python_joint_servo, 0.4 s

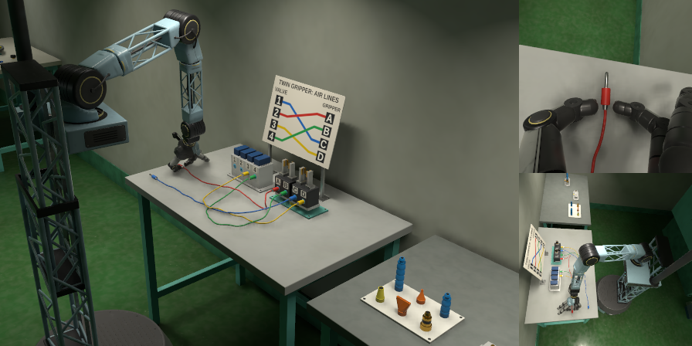R joints -19 70 7 103 -77 -23 86, 587 389 10, 1 52 -85, 98 18 12, 22, tips 0 -24 158, 30 123 159, 0 22 160, -30 124 157. Torso joints 749. Base. Camera -448 -1943 1116, 48 77 -41, 85 -53 0
arm.servo_j([-0.328, 1.228, 0.125, 1.804, -1.336, -0.400, 1.496])
arm.gripper.move(0.022)
arm.move_thumb(0.000, -0.024, 0.158)
arm.move_index(0.030, 0.123, 0.159)
arm.move_middle(0.000, 0.022, 0.160)
arm.move_ring(-0.030, 0.124, 0.157)
torso.move(0.749)
base.move(0.000, 0.000, 0.000)

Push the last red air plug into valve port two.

arm.servo_j([-0.328, 1.231, 0.125, 1.802, -1.332, -0.400, 1.492])
arm.gripper.move(0.023)
arm.move_index(0.030, 0.125, 0.157)
arm.move_ring(-0.030, 0.125, 0.157)
